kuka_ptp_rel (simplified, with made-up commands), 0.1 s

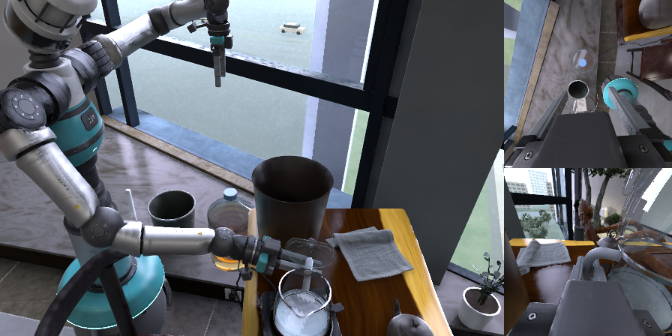R joints 34 17 -30 56 -49 -18 84, 676 -223 94, 98 -8 -21, -8 -100 -2, 16. L joints 114 67 -92 100 103 -108 35, 371 312 348, 0 0 -100, 0 -100 0, 80. Torso joints 138. Camera 582 -824 780, -8 82 -56, 100 10 0

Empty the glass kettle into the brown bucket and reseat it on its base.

R: PTP_REL {A1 0.09, A2 0.50, A3 -0.62, A4 0.73, A5 1.47, A6 -0.53, A7 -0.79}
R: GRIP(0.1)
